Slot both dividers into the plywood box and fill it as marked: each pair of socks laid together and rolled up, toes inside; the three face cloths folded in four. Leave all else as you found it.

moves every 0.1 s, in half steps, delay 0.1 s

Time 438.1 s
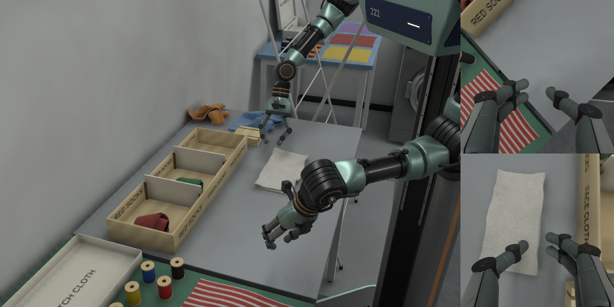C530 R532682584483588456403492521025t500478645i512521647m488521647e593574635 L524675449472590534592515537025t500522646i512479647m488479647e615615455

R512498511501504502500 B501501508
R511498507 B501500507
R508498506500502500500 B501500506
R508498506 B501500504
B501500503
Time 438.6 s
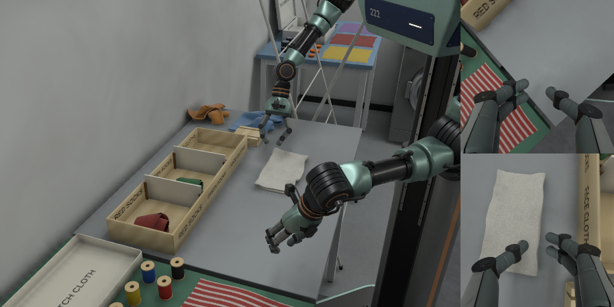C530 R532682584483588456403492522025t500478645i512521647m488521647e590572635 L526675446471590533591515539025t500522646i512479647m488479647e616615455

R504498502
R503498500500502500500
hold
hold
R502498496501498502500
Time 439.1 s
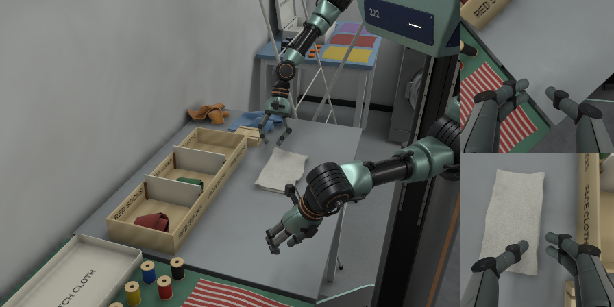C530 R532682585483588456403492522025t500478645i512521647m488521647e589571635 L526675446471590533591515539025t500522646i512479647m488479647e616615455

R501498492503496503500
R500498484505490503500
R501496479507486505500
R500496474509484505500
R500498472509480505500
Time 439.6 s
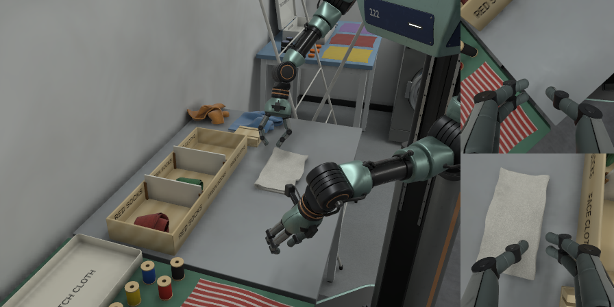C530 R532682581484590459401488512025t500478645i512521647m488521647e591574633 L526675446471590533591515539025t500522646i512479647m488479647e616615455

R498498466511476507500
R499498462512474508500
R498496460514474507500
R498496460514472507500
R497496459514470507500
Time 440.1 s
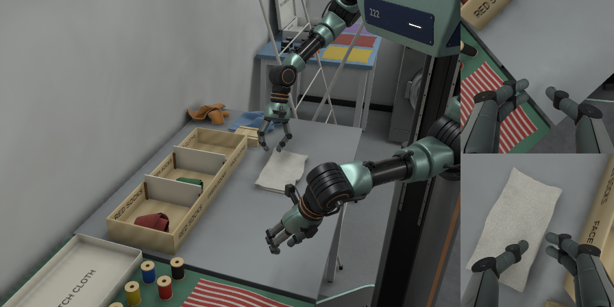C530 R531682572487593465402482489025t500478645i512521647m488521647e594582628 L526675446471590533591515539025t500522646i512479647m488479647e616615455

R498498457514470507500
R497498459515470506500
R498496460514470504500
R498496463514472504500
R500498466513474503500
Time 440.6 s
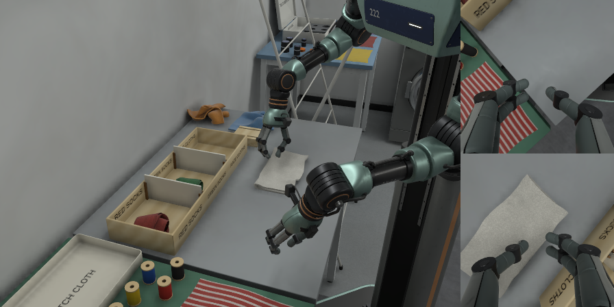C530 R529682561490596475412480458025t500478645i512521647m488521647e600597612 L526675446471590533591515539025t500522646i512479647m488479647e616615455

R500498466511472504500
R499500467511472504500
R499502467511472501500
R500504466513470500500
R502506465514468501500
